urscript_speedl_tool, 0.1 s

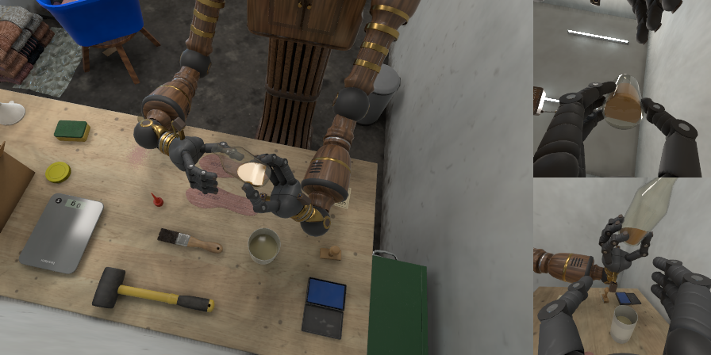R -69 648 317, 86 -16 -48, -51 -30 -81, 87, tips 0 -53 145, 23 52 147, 0 52 147, -23 52 147. L 2 575 271, -66 -72 21, -31 0 -95, 50, tips 0 36 145, 23 -17 146, 0 -32 146, -23 -26 146. Camera 936, 4 91 42, 100 -4 0

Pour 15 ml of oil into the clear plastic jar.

speedl(in_tool([0.102, 0.027, -0.011, -0.22, 0.67, 0.76]), a=5) # right
rq_move(78) # right
set_thumb([0.000, 0.000, 0.000]) # right
set_index([0.000, 0.000, 0.000]) # right
set_middle([0.000, 0.000, 0.000]) # right
set_ring([0.000, 0.000, 0.000]) # right
speedl(in_tool([0.002, 0.001, 0.001, -0.01, 0.00, 0.01]), a=5) # left
rq_move(184) # left
set_thumb([0.000, 0.000, 0.000]) # left
set_index([0.000, 0.000, 0.000]) # left
set_middle([0.000, 0.000, 0.000]) # left
set_ring([0.000, 0.000, 0.000]) # left
